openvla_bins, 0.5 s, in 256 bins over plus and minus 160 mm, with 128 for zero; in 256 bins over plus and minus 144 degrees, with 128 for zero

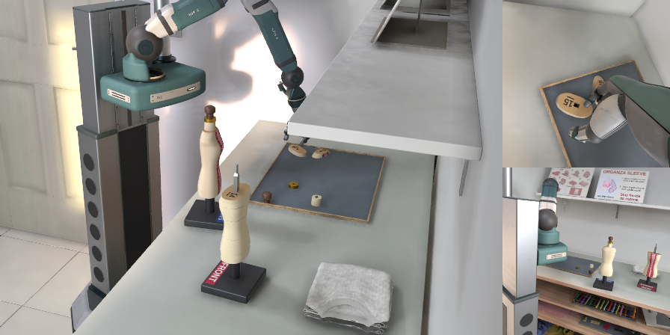R 154 -98 2139, -40 86 32, 90 29 33, 30, tips 16 16 125, 15 78 126, 6 44 74. Base. Camera 861, 3 -91 -42

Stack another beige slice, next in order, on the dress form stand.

125 128 131 128 127 128 79 128 128 128 128 128 128 128 128 128 128 128 128
